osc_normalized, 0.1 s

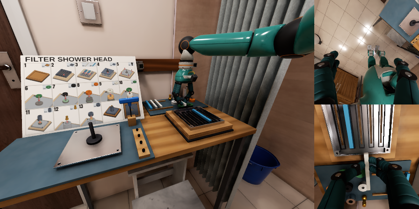R 382 -542 67, -2 3 -100, 55 84 2, 6, tips 0 -11 146, 12 11 147, -12 12 147. L 341 184 389, 0 0 -100, 0 -100 0, 126, tips 0 75 145, 12 -74 147, -12 -74 147. Base. Head -52 22. Camera 165 -73 252, 58 -73 -37, -78 -62 0

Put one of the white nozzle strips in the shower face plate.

[-0.141, 0.015, 0.011, 0.001, 0.018, -0.001, 1.00, 0.000, 0.000, 0.000, 0.000, 0.000, 0.000, 0.000, 0.000, 0.000, 0.000, 0.000, 0.000, 0.000, 0.000, 0.000, -1.00, 0.000, 0.000, 0.000, 0.000, 0.000, 0.000, 0.000, 0.000, 0.000, 0.000, 0.000, 0.000, 0.000, 0.000]
